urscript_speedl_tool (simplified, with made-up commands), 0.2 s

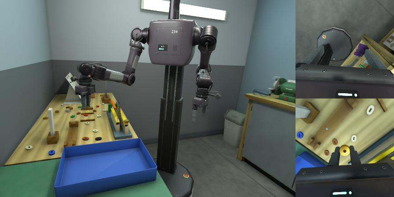R -334 297 897, -1 100 1, 34 0 94, 25. L 316 341 911, 0 100 0, -68 0 -73, 110. Base. Camera 1252, 1 26 97, 100 -5 0

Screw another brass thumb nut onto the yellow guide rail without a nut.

right: speedl(in_tool([-0.198, 0.101, 0.065, 0.03, 0.02, -0.58]), a=5)
right: rq_move(255)
left: speedl(in_tool([0.000, 0.000, 0.000, 0.00, 0.00, 0.00]), a=5)
left: rq_move(0)
set_base([0.000, 0.000, 0.00])
